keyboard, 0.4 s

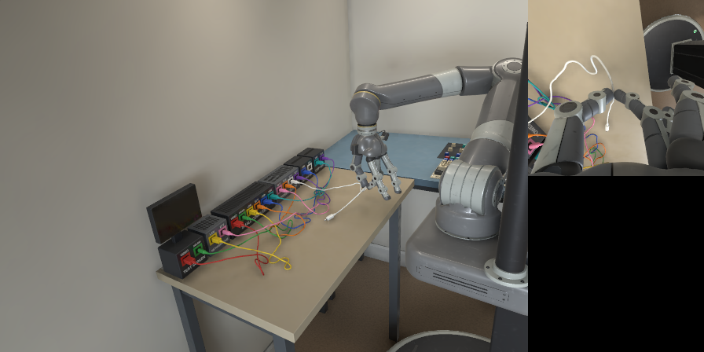R 276 572 1165, -1 100 0, 57 0 -82, 0, tips 0 -17 175, 30 95 176, 0 6 178, -30 101 174. Base. Camera 653, -5 40 92, 99 13 0

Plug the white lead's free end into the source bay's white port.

> d23 f29 w17 e3
